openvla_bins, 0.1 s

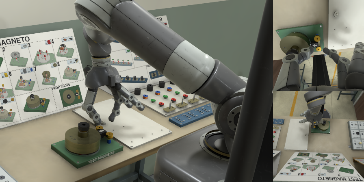R -104 85 1484, 4 95 31, 82 -20 53, 29, tips 0 -27 176, 30 118 163, 0 25 178, -30 124 157. Camera 778, 11 -91 -40

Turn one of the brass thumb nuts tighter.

130 129 126 138 100 125 48 128 128 128 128 130 126 128 128 128 128 128 128
